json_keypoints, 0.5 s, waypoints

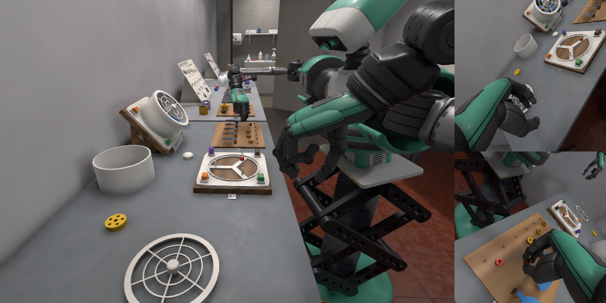R 340 -384 907, 0 0 -100, -17 99 0, 4, tips 15 38 124, 24 56 125, 6 58 124, -10 42 56, -22 42 51. L 366 357 1048, 0 -1 -100, -82 58 0, 24, tips 15 -27 124, 24 -67 125, 6 -66 125, -10 -41 66, -21 -39 60. Camera 523 656 1237, -9 -90 -43, -99 11 -1
{"right": {"points": [339.7, -384.7, 1026.9, 341.9, -396.4, 906.9, 337.8, -372.3, 907.0], "thumb": [14.7, 37.6, 123.9], "index": [24.0, 56.4, 125.3], "middle": [6.3, 57.6, 124.1], "ring": [-9.9, 41.6, 56.4], "little": [-22.0, 41.8, 51.1]}, "left": {"points": [366.0, 357.9, 1168.3, 347.6, 369.7, 1048.3, 383.5, 344.2, 1048.3], "thumb": [14.8, -27.4, 124.3], "index": [24.2, -66.7, 125.4], "middle": [6.2, -66.3, 125.3], "ring": [-9.9, -40.7, 65.5], "little": [-21.3, -39.1, 60.0]}}

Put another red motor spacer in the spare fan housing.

{"right": {"points": [368.2, -310.6, 1044.1, 370.1, -320.2, 924.1, 366.7, -300.5, 924.1], "thumb": [15.7, 48.4, 119.8], "index": [22.8, 49.4, 122.3], "middle": [6.1, 53.3, 122.0], "ring": [-9.9, 43.6, 55.4], "little": [-21.7, 42.0, 50.8]}, "left": {"points": [366.0, 358.0, 1168.3, 347.4, 369.8, 1048.2, 383.6, 344.2, 1048.3], "thumb": [14.9, -26.8, 124.3], "middle": [6.1, -66.7, 125.3], "little": [-21.3, -39.4, 59.7]}}
